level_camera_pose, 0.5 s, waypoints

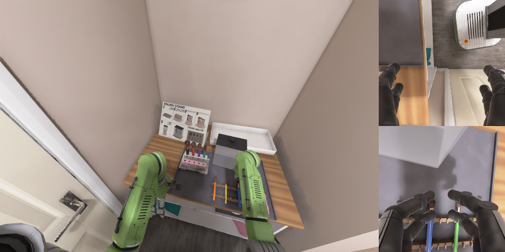R 311 689 397, 25 93 26, 97 -22 -13, 19, tips 19 -18 146, 18 17 146, -18 18 146, -18 -18 146. L -110 615 255, 5 100 3, -26 4 -96, 126, tips 18 74 147, 18 -74 147, -18 -74 147, -18 74 147. Base. Camera 1601, 0 62 78, 100 0 0
R578672349525593526597478487019t500500500i500500500m500500500r500500500 L472654314505600503474504404126t500500500i500500500m500500500r500500500 B500500500

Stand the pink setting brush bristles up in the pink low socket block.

R604680330530595494593470479019m500499500
